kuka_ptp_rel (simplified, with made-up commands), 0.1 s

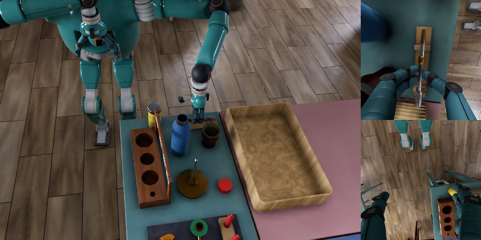R joints 140 40 -68 103 117 -98 8, 370 37 282, 0 0 -100, 0 100 0, 126, tips 0 -75 146, 12 74 147, -12 74 147. L joints 120 95 -105 99 -81 65 -149, 522 422 53, 10 1 -100, -99 -7 -10, 3, tips 0 10 145, 12 -10 146, -12 -11 146. Torso joints 352. Base. Camera 1338 215 1069, -62 11 -78, 9 99 6

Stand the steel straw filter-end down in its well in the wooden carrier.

L: PTP_REL {A1 4.25, A2 0.86, A3 -1.11, A4 0.57, A5 1.02, A6 2.98, A7 0.08}
L: GRIP(0.0)
